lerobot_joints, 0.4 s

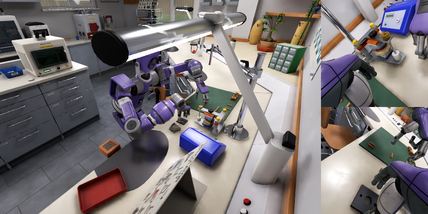R joints 102 33 -58 110 92 -79 -20, 450 2 32, 0 0 -100, -2 100 0, 60, tips 15 9 124, 24 85 125, 6 84 125, -10 40 66. L joints 140 71 -90 127 82 -68 38, 477 200 92, 0 0 -100, -92 38 0, 75, tips 15 -1 125, 24 -92 126, 6 -92 126, -10 -40 66. Torso joints 311. Base. Camera 889 -763 690, -54 64 -54, 78 63 -2
{"right_j1.pos": 102.5, "right_j2.pos": 32.9, "right_j3.pos": -58.1, "right_j4.pos": 110.0, "right_j5.pos": 91.7, "right_j6.pos": -79.2, "right_j7.pos": -20.2, "right_grip.pos": 62, "right_thumb_x.pos": 15.0, "right_thumb_y.pos": 9.4, "right_thumb_z.pos": 124.4, "right_index_x.pos": 23.7, "right_index_y.pos": 84.6, "right_index_z.pos": 125.1, "right_middle_x.pos": 5.9, "right_middle_y.pos": 84.0, "right_middle_z.pos": 125.0, "right_ring_x.pos": -9.9, "right_ring_y.pos": 40.4, "right_ring_z.pos": 66.3, "left_j1.pos": 139.7, "left_j2.pos": 71.0, "left_j3.pos": -89.9, "left_j4.pos": 127.4, "left_j5.pos": 81.7, "left_j6.pos": -68.4, "left_j7.pos": 37.6, "left_grip.pos": 78, "left_thumb_x.pos": 15.5, "left_thumb_y.pos": -1.5, "left_thumb_z.pos": 124.7, "left_index_x.pos": 24.1, "left_index_y.pos": -91.6, "left_index_z.pos": 125.6, "left_middle_x.pos": 6.4, "left_middle_y.pos": -92.0, "left_middle_z.pos": 125.7, "left_ring_x.pos": -9.9, "left_ring_y.pos": -40.4, "left_ring_z.pos": 65.8, "t1.pos": 310.6, "forward.pos": 0.0, "left.pos": 0.0, "turn_left.pos": 0.0}

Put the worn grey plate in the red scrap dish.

{"right_j1.pos": 101.9, "right_j2.pos": 33.1, "right_j3.pos": -58.4, "right_j4.pos": 110.0, "right_j5.pos": 91.4, "right_j6.pos": -79.0, "right_j7.pos": -20.5, "right_grip.pos": 62, "right_thumb_x.pos": 15.1, "right_thumb_y.pos": 9.5, "right_thumb_z.pos": 124.4, "right_index_x.pos": 23.9, "right_index_y.pos": 84.6, "right_index_z.pos": 124.9, "right_middle_x.pos": 5.8, "right_middle_y.pos": 84.2, "right_middle_z.pos": 125.1, "right_ring_x.pos": -9.9, "right_ring_y.pos": 40.5, "right_ring_z.pos": 66.5, "left_j1.pos": 139.7, "left_j2.pos": 71.0, "left_j3.pos": -89.9, "left_j4.pos": 127.4, "left_j5.pos": 81.7, "left_j6.pos": -68.5, "left_j7.pos": 37.6, "left_grip.pos": 79, "left_thumb_x.pos": 15.5, "left_thumb_y.pos": -1.2, "left_thumb_z.pos": 124.7, "left_index_x.pos": 24.1, "left_index_y.pos": -91.8, "left_index_z.pos": 125.6, "left_middle_x.pos": 6.4, "left_middle_y.pos": -92.4, "left_middle_z.pos": 125.7, "left_ring_x.pos": -9.9, "left_ring_y.pos": -40.4, "left_ring_z.pos": 65.2, "t1.pos": 310.6, "forward.pos": -0.2, "left.pos": 0.0, "turn_left.pos": 0.0}
